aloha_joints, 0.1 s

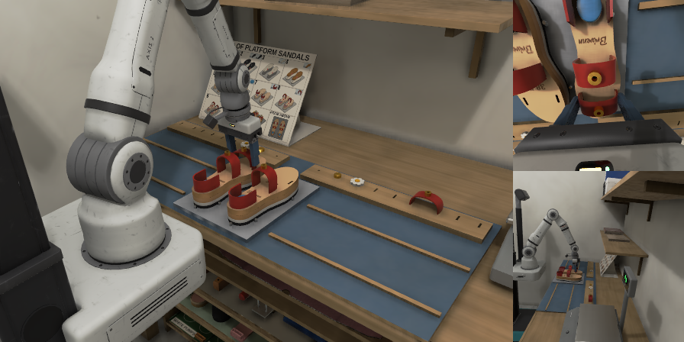R joints -11 26 126 -4 21 17, 495 75 849, 12 0 -99, 5 100 0, 69. Torso joints 465. Base. Camera -320 -633 1390, 68 56 -48, 62 -78 -3
[-0.185, 0.448, 2.203, -0.072, 0.374, 0.301, 0.63, 0.465, 0.000, 0.000, 0.000]

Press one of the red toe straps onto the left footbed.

[-0.185, 0.460, 2.204, -0.075, 0.361, 0.305, 0.54, 0.465, 0.000, 0.000, 0.000]
